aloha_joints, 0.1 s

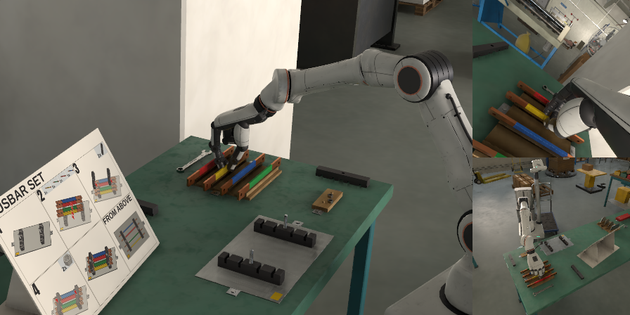R joints 1 32 82 18 34 -47, 812 53 898, 7 2 -100, 95 32 7, 0, tips 21 57 176, 34 77 179, 9 79 178, -14 58 85, -30 57 77. Torso joints 413. Base. Camera -545 1387 1772, 64 -65 -41, -70 -72 4
[0.024, 0.565, 1.424, 0.309, 0.593, -0.829, 0.00, 0.021, 0.057, 0.176, 0.034, 0.077, 0.179, 0.009, 0.079, 0.178, -0.014, 0.058, 0.085, -0.030, 0.057, 0.077, 0.413, 0.000, 0.000, 0.000]

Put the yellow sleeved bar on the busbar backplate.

[0.025, 0.560, 1.425, 0.302, 0.601, -0.828, 0.00, 0.023, 0.074, 0.170, 0.031, 0.066, 0.175, 0.008, 0.069, 0.174, -0.015, 0.059, 0.081, -0.030, 0.058, 0.074, 0.413, 0.000, 0.000, 0.000]
